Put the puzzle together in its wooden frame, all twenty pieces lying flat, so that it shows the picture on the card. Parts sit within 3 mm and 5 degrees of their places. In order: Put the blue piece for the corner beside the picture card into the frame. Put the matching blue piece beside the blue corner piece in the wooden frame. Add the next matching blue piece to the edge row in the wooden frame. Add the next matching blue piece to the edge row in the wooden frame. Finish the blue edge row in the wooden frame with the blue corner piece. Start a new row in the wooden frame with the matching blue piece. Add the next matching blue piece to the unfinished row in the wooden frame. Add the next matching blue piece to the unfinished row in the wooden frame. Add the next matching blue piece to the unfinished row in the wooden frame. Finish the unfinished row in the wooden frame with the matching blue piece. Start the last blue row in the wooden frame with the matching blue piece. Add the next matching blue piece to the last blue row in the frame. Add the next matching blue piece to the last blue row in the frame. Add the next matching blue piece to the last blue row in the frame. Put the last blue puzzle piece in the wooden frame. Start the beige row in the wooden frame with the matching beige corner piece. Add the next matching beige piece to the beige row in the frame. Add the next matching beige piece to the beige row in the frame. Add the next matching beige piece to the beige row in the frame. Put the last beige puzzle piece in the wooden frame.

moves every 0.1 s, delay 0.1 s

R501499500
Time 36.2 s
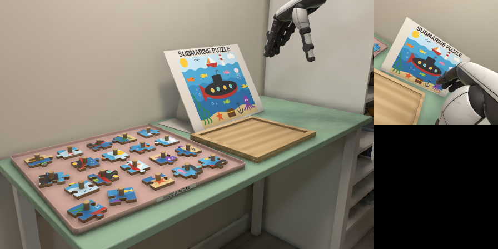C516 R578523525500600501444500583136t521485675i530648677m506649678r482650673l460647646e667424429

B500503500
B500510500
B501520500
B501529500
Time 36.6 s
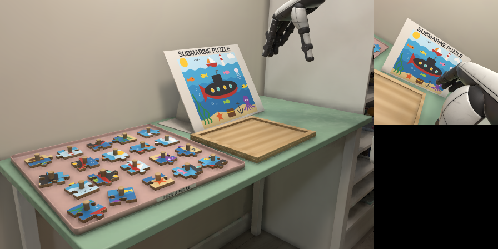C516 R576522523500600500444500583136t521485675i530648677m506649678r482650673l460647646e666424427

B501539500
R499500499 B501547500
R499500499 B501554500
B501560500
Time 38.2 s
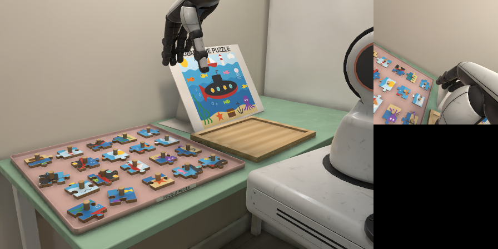C516 R496523472501600501444500583136t521485675i530648677m506649678r482650673l460647646e585424376

B500509500
hold
hold
hold
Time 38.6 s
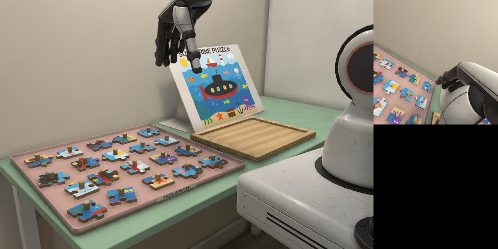C516 R494523471501600501444500583136t521485675i530648677m506649678r482650673l460647646e583424374

hold
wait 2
R501500500
R501505500e500505500
R501512500e500513500
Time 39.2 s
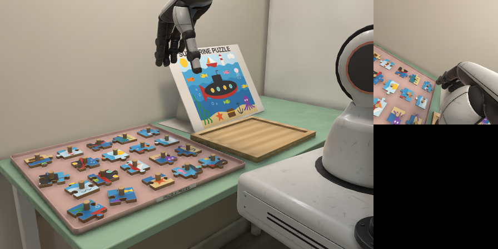C516 R494523470500600501444500583136t521485675i530648677m506649678r482650673l460647646e583424374

R501520500e500519500
R500524500e499521501
R500526500e499521501
R500522500e500521500
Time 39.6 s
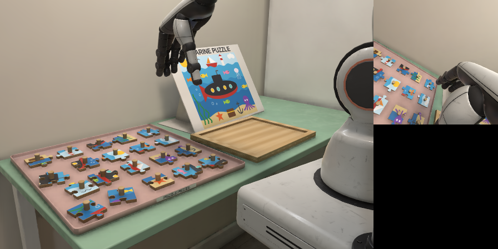C516 R494532470501600500444500583136t521485675i530648677m506649678r482650673l460647646e583433375

R501520500e500521500
R501518500e501520499
R501519500e501520499
R501519500e500521500
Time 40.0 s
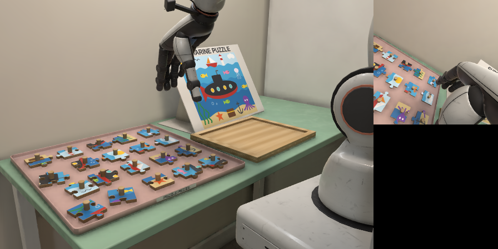C516 R494541470500600500444500583136t521485675i530648677m506649678r482650673l460647646e583440375

R501519500e500521500
R500515500e501521499
R500509500e502516498
hold
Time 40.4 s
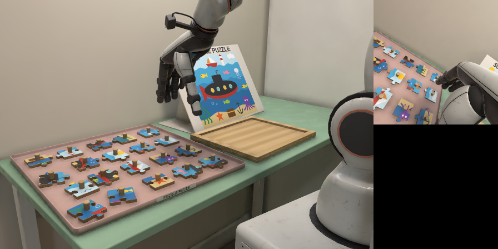C516 R494549470500600500444500583136t521485675i530648677m506649678r482650673l460647646e583451374

hold
hold
hold
hold
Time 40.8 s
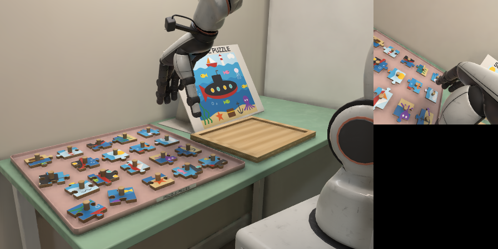C516 R494549470500600501444500583136t521485675i530648677m506649678r482650673l460647646e583451374

Rm500498500
Ri497500500m500479499r500489502l500498501
Ri494500500m500443482r500447494l502472509
Ri493500499m502425449r502413457l508428497
